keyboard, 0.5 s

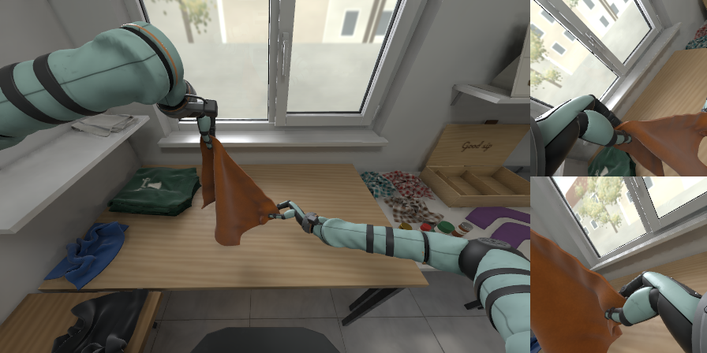R 22 483 370, -97 25 -1, -2 -1 100, 0, tips 14 29 105, 19 42 105, 2 41 106. L -126 209 366, 1 100 7, -13 7 -99, 0, tips 12 -29 106, 15 -40 105, 6 -39 106. Base. Head 0 40. Camera 1533, 0 66 75, 100 0 0

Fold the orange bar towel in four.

R> d54 r17 s13 i1 q12 l9 x1 L> a12 f35 s14 k1
